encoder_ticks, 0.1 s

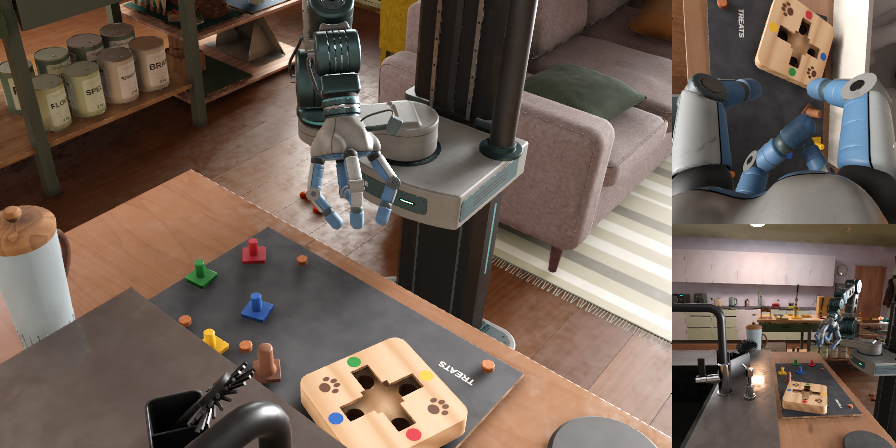R joints 44 -88 -15 134 -3 26 88, 442 164 1014, 37 43 -82, 75 -66 -1, 52, tips 0 -47 158, 48 0 158, 0 24 157, 24 0 115. Torso joints 563. Camera 1205 759 1712, -62 -51 -59, -64 77 0
2551,1043,1881,3572,2011,2345,3046,52,0,-47,158,48,0,158,0,24,157,24,0,115,563

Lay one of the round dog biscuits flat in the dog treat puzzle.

2488,1046,1960,3576,2012,2268,3094,52,0,-47,158,48,0,158,0,24,158,24,0,109,563
